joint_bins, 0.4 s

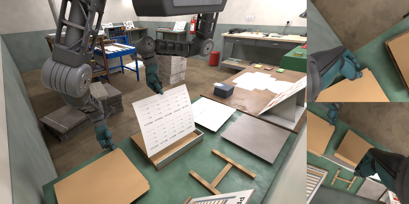R joints 8 13 -78 114 33 -107 94, 40 62 1131, -85 5 -52, 51 -13 -85, 0, tips 15 39 126, 17 53 126, 6 44 66, -10 42 59. L joints -6 33 -41 71 35 -65 27, 148 302 855, -83 0 -56, -56 -7 82, 7, tips 15 -31 124, 16 -62 125, 6 -44 74, -10 -40 66. Torso joints 723. Base. Camera -438 484 1465, 67 -53 -51, -64 -77 -4

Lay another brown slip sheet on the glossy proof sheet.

126 135 122 122 116 142 125 0 128 128 128 128 128 128 128 128 128 128 128 128 125 130 127 131 127 129 129 2 128 125 128 128 131 128 128 128 128 128 128 128 128 128 128 128
